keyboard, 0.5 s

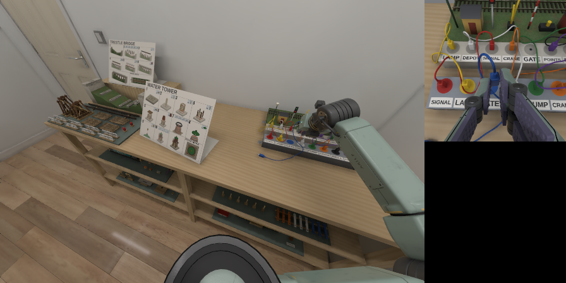R 398 388 493, 23 73 64, 94 0 -34, 11. Base. Camera 535, 0 68 73, 100 0 0

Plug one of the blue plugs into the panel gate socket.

> f33 w14 i1 e1 l1 x11
